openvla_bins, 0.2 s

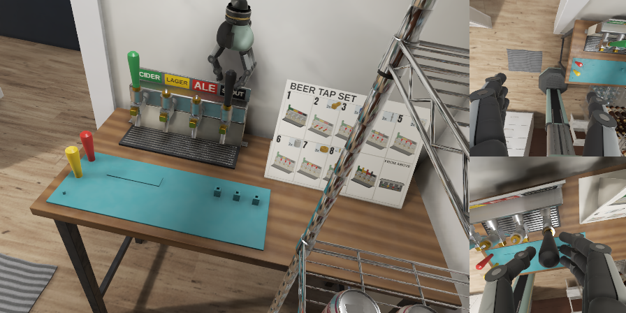R -13 -211 836, -13 75 65, 95 29 -14, 39, tips 0 -29 145, 23 27 147, 0 28 147, -23 27 147. L -583 -461 607, -12 74 66, 98 21 -5, 126, tips 0 76 145, 23 -74 147, 0 -74 147, -23 -74 147. Base. Camera 671, 12 -74 -66

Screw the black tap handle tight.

128 128 128 129 130 128 57 128 130 128 128 126 128 128 126 128 128 126 128 128 128 128 128 128 128 255 128 128 128 128 128 128 128 128 128 128 128 128 128 128 128
